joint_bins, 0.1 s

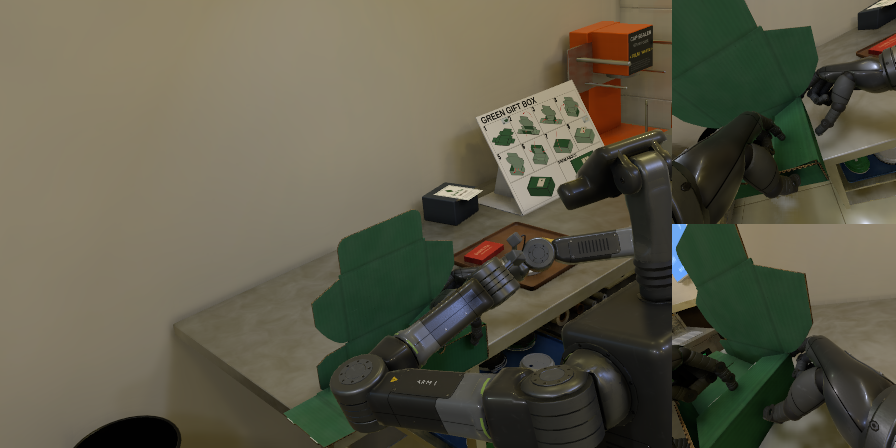R joints 83 49 -82 95 111 -19 24, 587 -71 61, -7 82 -57, 96 21 18, 56, tips 15 -2 124, 15 94 125, 6 44 75, -10 40 66, -22 39 60. L joints 87 20 -75 117 35 -100 96, 501 -13 73, 18 -19 -96, -98 -16 -16, 39, tips 14 -9 123, 15 -83 126, 6 -44 70, -10 -41 62, -22 -40 57. Torso joints 181. Base. Camera -532 926 914, 77 -51 -38, -60 -79 -14

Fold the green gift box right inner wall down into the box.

128 128 128 128 128 128 128 144 128 128 128 128 128 128 128 128 128 128 128 128 128 128 128 126 130 132 125 135 133 124 93 128 128 128 128 128 128 128 128 128 128 128 128 128 128 128 128 128 128 128
